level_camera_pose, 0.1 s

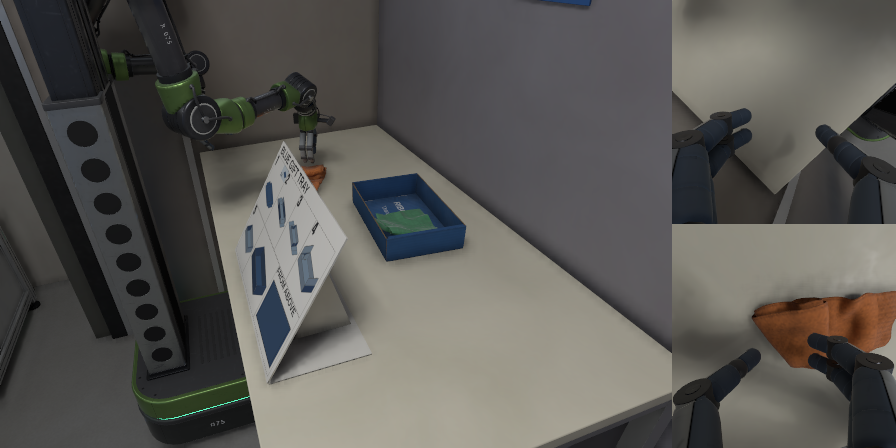R -100 551 1304, 0 100 1, -18 1 -98, 48, tips 0 -33 145, 12 32 147, -12 32 146. L -403 512 1369, 34 93 15, -59 34 -74, 66, tips 0 42 146, 12 -41 146, -12 -41 147. Base. Camera 625, -2 53 85, 100 4 0
R475638576500600501482501402048t500500500i500500500m500500500 L399628592534593515441534426066t500500500i500500500m500500500 B500500500

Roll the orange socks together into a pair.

R476642580497599486484486402050t500499500i500501500m500501500 L399628592534593515441534426067
